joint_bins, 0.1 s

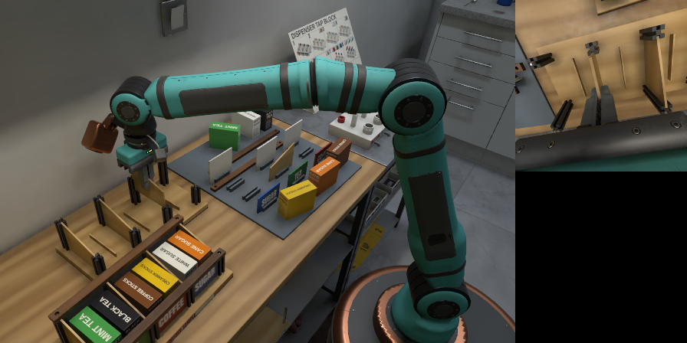R joints -34 18 84 0 78 31, 702 429 116, 0 0 -100, -6 100 0, 3. Camera 21 881 780, 48 -62 -62, -77 -64 5

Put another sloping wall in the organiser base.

128 129 131 128 124 128 0
